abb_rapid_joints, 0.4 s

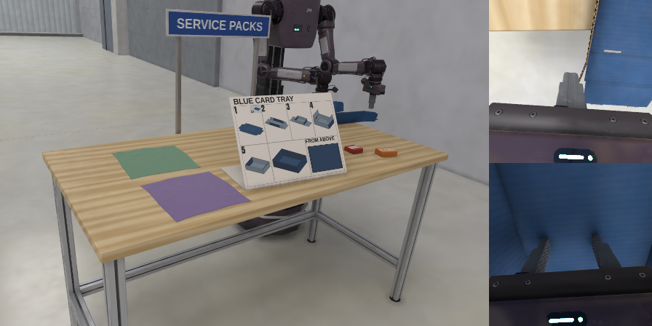R joints 2 3 -51 93 56 -94 -90, 348 -8 15, 0 0 -100, 100 -10 0, 60. L joints 19 -3 2 84 -32 -104 -64, 528 190 96, 0 7 -100, -100 9 1, 0. Torso joints 845. Base. Camera 1780 -1538 533, -75 55 -37, 57 82 7
T_ROB_R: MoveAbsJ [2.1,2.6,-51.0,93.1,56.2,-94.1,-89.6], vmax, fine, tool0;
T_ROB_R: g_MoveTo 59.9;
T_ROB_L: MoveAbsJ [18.5,-3.2,1.7,83.7,-32.5,-104.5,-64.4], vmax, fine, tool0;
T_ROB_L: g_MoveTo 0.0;
Set_torso [845.3];
Set_base [0.0,0.0,0.0];

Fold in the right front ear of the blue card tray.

T_ROB_R: MoveAbsJ [0.6,1.0,-49.0,91.1,55.5,-91.4,-90.9], vmax, fine, tool0;
T_ROB_R: g_MoveTo 60.3;
T_ROB_L: MoveAbsJ [22.9,-1.1,2.8,77.1,-32.3,-101.7,-65.9], vmax, fine, tool0;
Set_torso [844.2];
Set_base [0.1,0.0,0.0];
